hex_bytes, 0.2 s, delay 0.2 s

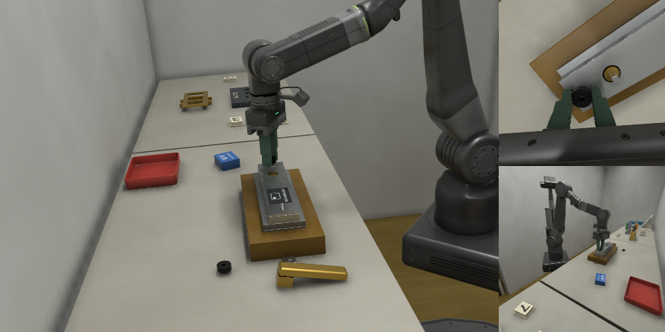R 7 449 1111, 0 100 0, -42 0 -91, 24. Base. Camera 1394, -3 39 92, 100 9 0

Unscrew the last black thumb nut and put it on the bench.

8067F77FE801803328FFF800800800
